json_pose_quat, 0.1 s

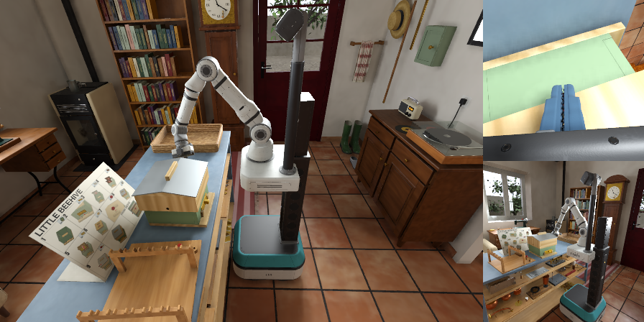R 465 129 949, -19 63 -76, -96 3 26, 0. Base. Camera 106 1107 1647, 5 -83 -55, -100 -3 -4
{"arm": {"position": [0.465, 0.129, 0.949], "rotation": [0.147, -0.619, 0.703, 0.317], "gripper": 0.000}, "base": [0.000, 0.000, 0.000]}

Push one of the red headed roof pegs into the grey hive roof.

{"arm": {"position": [0.466, 0.131, 0.950], "rotation": [0.146, -0.620, 0.703, 0.317]}}
